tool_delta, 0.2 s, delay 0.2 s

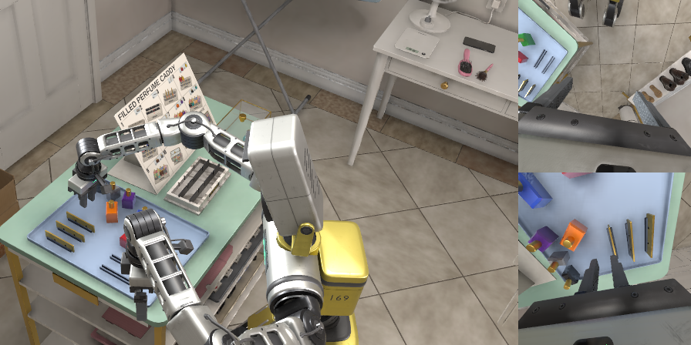R -349 1339 1232, -11 99 7, -51 0 -86, 22. L -116 1099 760, 0 100 0, 4 0 -100, 110. Base. Camera 2207, 8 69 72, 99 -12 0

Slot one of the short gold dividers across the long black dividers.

R490522519499500497500 L500500500500500500500
